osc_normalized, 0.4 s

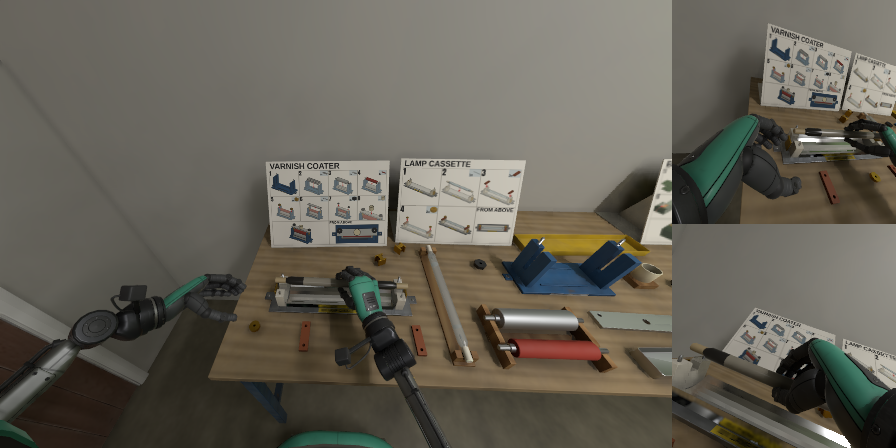R 453 0 84, 67 46 -59, 65 4 76, 17, tips 15 30 124, 22 62 126, 4 62 125, -12 59 122, -28 60 109. L 366 242 130, 7 -78 -62, -99 -11 3, 60, tips 15 -10 124, 21 -84 125, 4 -84 125, -13 -85 121, -28 -87 109. Base. Camera 100 3 600, 76 2 -65, 3 -100 0

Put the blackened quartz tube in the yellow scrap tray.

[0.056, -0.314, 0.371, 0.013, 0.023, -0.081, 0.95, 0.000, 0.000, 0.000, 0.000, 0.000, 0.000, 0.000, 0.000, 0.000, 0.000, 0.000, 0.000, 0.000, 0.000, 0.000, 0.000, 0.000, 0.000, 0.000, 0.000, 0.000, -0.25, 0.000, 0.000, 0.000, 0.000, 0.000, 0.000, 0.000, 0.000, 0.000, 0.000, 0.000, 0.000, 0.000, 0.000, 0.000, 0.000, 0.000, 0.000]
